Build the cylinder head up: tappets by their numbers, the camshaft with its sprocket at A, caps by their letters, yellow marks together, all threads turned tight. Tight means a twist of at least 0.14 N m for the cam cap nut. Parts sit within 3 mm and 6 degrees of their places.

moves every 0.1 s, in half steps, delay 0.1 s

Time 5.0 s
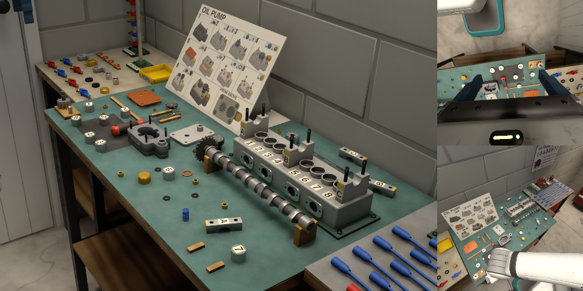C529 R380592573500600501449499586110e362492492

hold
B500500498
B500500492
B500500482
B500500469
R503500499 B500500457
B500500446
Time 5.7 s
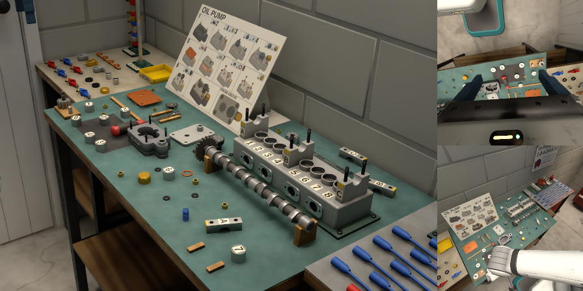C529 R383592573500600501451499587110e362492492

B500500435
B499500424
R502500501 B499500414
R500500500 B499499406
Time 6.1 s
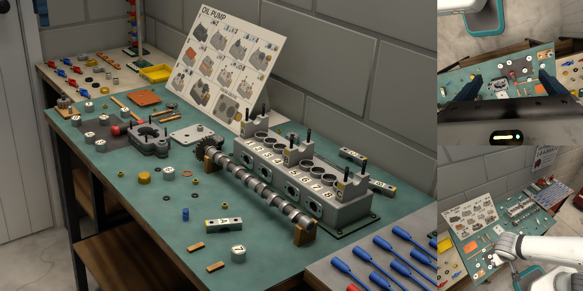C529 R393592569500600501460499592110e365492490

R502500498 B499499397
B498500390
R498500500500502500500 B499499384
B501497381
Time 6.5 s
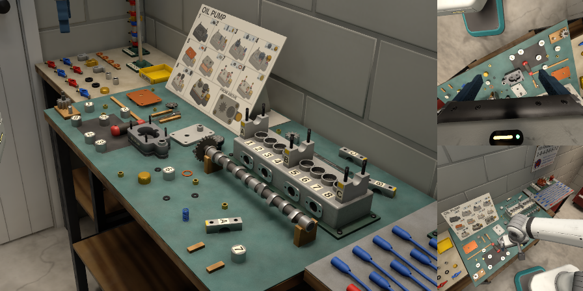C529 R412592557500600501481499598110e367492486

B500499378
B497501376
B499496383
B501494385
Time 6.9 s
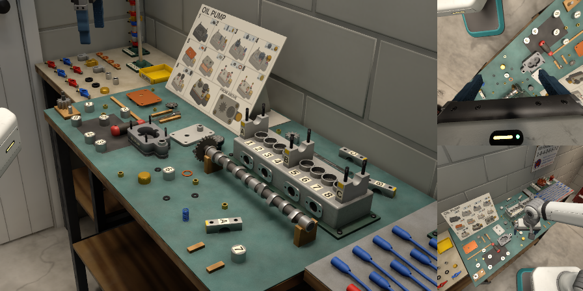C529 R431592538500600501507499600110e370492481

B498498385
B500496388
B504490403
B501495414
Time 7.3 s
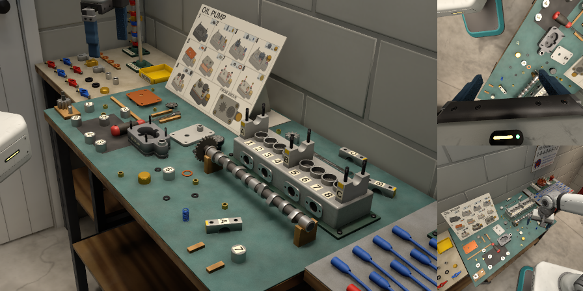C529 R445592515500600500533500594110e372492474

B498498419
R496500519 B499492429
B498491432
B496493434
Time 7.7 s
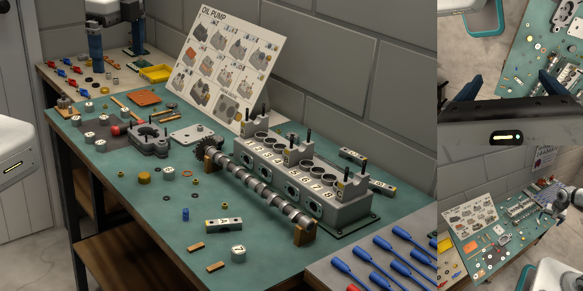C529 R453593494500600500550500587110e373492469

B496492441
B497489453
B496490462
R500500506500498500500 B495490470
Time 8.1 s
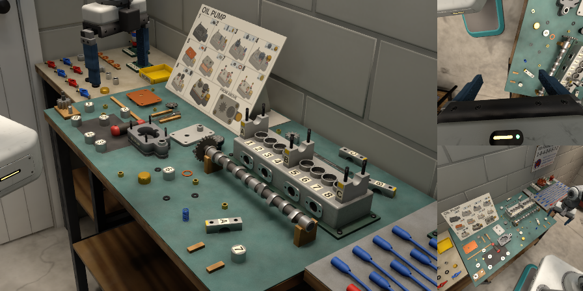C529 R455592480500600501560499580110e373492466

B498489481
B505489487
R500500497 B515489493
B526490503
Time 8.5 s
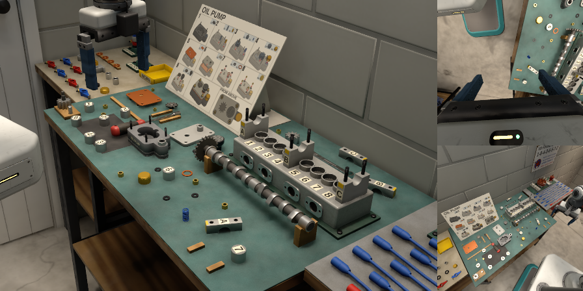C529 R456592474500600501564499577110e374492464

B535492514
B541493518
B544494519
B544494519
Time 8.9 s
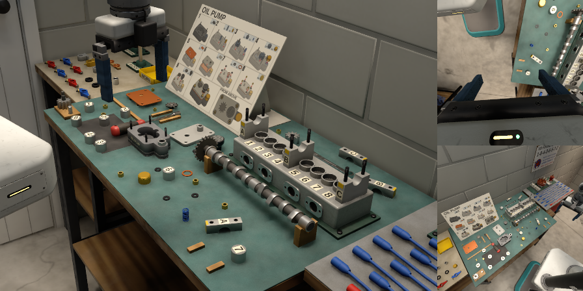C529 R467592462500600501566499575110e384492453

R500500500 B541495519
B534495519
B525496519
R497498503 B515496519
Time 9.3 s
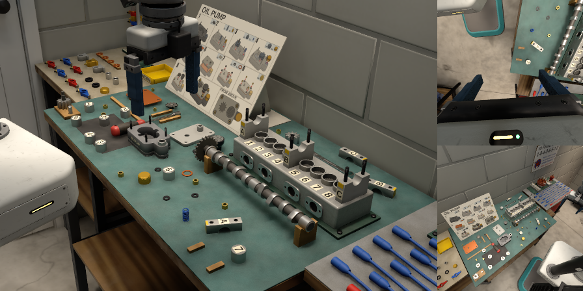C529 R481593450500600501566499575110e397492442

B506496520
B501496522
R497500503 B501497526
B503497532
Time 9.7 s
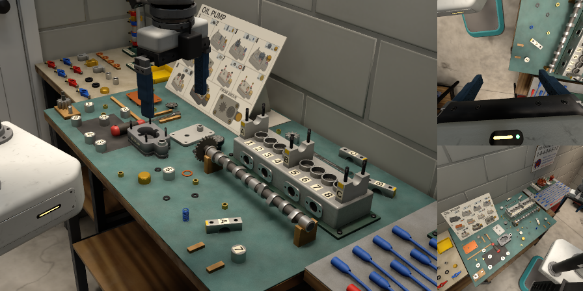C529 R483592449500600501564499576110e401492440

B505497542
B506497554
R500500503 B508498566
R500500503 B509498576
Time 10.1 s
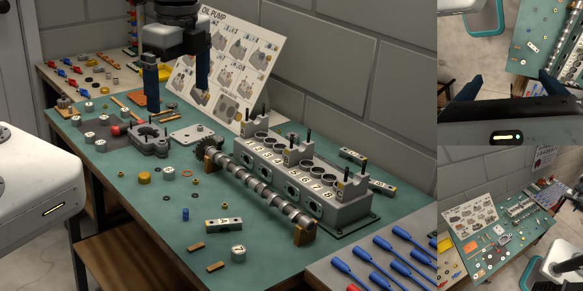C529 R484592455500600501559499581110e403492440

B511499586
B512499596
B514500605
R501500502 B515500613
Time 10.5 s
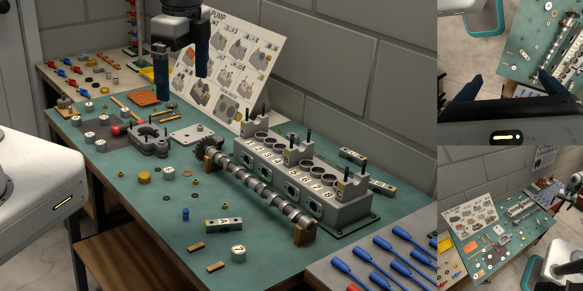C529 R485592469500600501547499588110e406492442

R499500503500498500500 B516500620
B517502628
B518503632
B516502634
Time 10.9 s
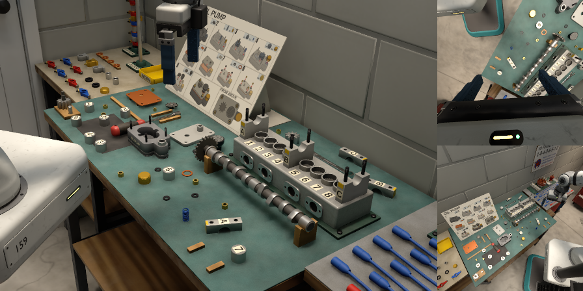C529 R483592485500600501530499595110e412492445

B517504635
B520508630
B520507622
B514501611
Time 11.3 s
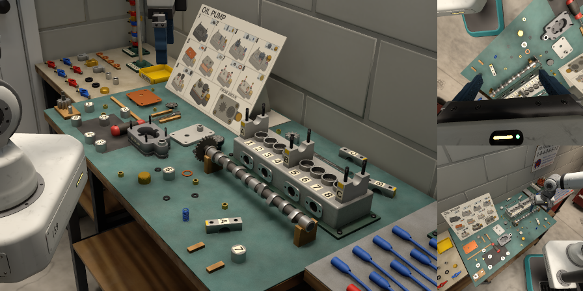C529 R472592513500600501498499600110e417491452

B516505611
B517510601
R510510519 B513504587
B511502585
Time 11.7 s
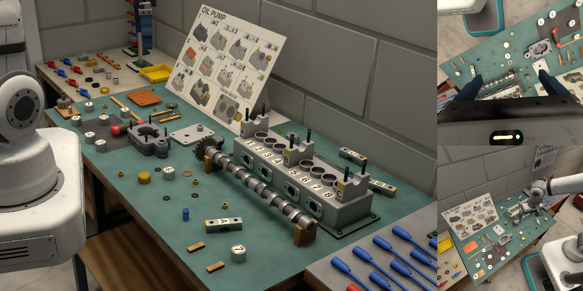C529 R459593534500600500473500596110e420492459

B513507577
R506508516 B510506569
B506502559
B506505554
